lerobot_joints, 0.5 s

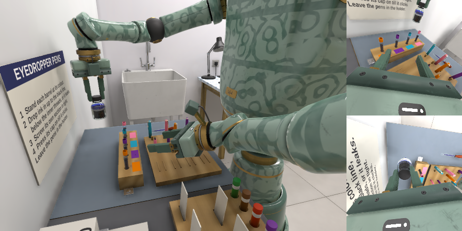R joints 72 24 -71 69 105 -112 149, 553 -172 175, 0 0 -100, -94 -33 0, 29. L joints 56 40 -117 115 -32 -59 -56, 374 45 99, 71 -62 -34, -65 -76 1, 68. Torso joints 451. Base. Camera 451 496 367, -23 -89 -39, -97 25 0
{"right_j1.pos": 71.8, "right_j2.pos": 23.6, "right_j3.pos": -71.0, "right_j4.pos": 68.5, "right_j5.pos": 105.2, "right_j6.pos": -112.4, "right_j7.pos": 148.5, "right_grip.pos": 27, "left_j1.pos": 55.7, "left_j2.pos": 40.1, "left_j3.pos": -116.5, "left_j4.pos": 115.3, "left_j5.pos": -32.3, "left_j6.pos": -58.8, "left_j7.pos": -55.8, "left_grip.pos": 62, "t1.pos": 450.9, "forward.pos": 0.0, "left.pos": 0.0, "turn_left.pos": 0.0}

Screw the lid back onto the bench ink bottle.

{"right_j1.pos": 64.7, "right_j2.pos": 19.6, "right_j3.pos": -70.8, "right_j4.pos": 56.1, "right_j5.pos": 92.9, "right_j6.pos": -98.7, "right_j7.pos": 143.4, "right_grip.pos": 18, "left_j1.pos": 55.7, "left_j2.pos": 40.1, "left_j3.pos": -116.5, "left_j4.pos": 115.3, "left_j5.pos": -32.3, "left_j6.pos": -58.8, "left_j7.pos": -55.8, "left_grip.pos": 62, "t1.pos": 450.9, "forward.pos": 0.0, "left.pos": 0.0, "turn_left.pos": 0.0}
